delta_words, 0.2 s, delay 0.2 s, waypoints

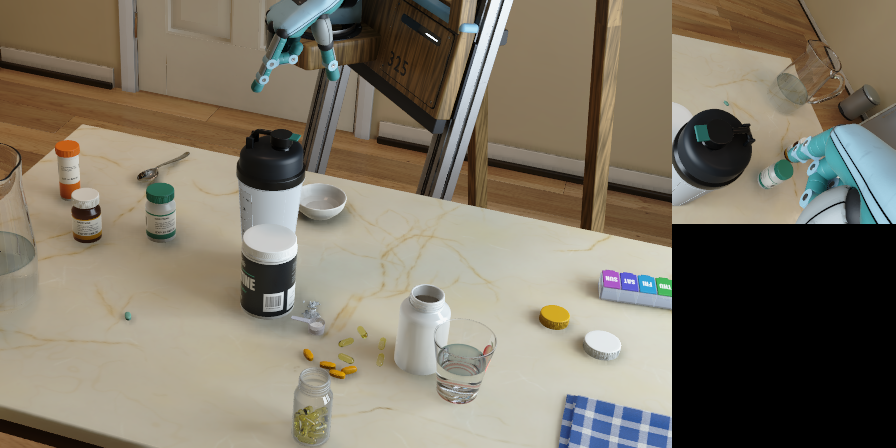R -13 635 1407, -1 100 1, -89 0 -47, 72, tips 15 -12 123, 16 105 124, 6 44 74, -10 39 67, -22 39 60. Camera 906, 4 53 85, 100 -7 0

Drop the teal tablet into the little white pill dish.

R left 13 down 2 near 13 tipnear 1 tipright 1 close 1t500500500i500500500m500500500r500500499l501500500
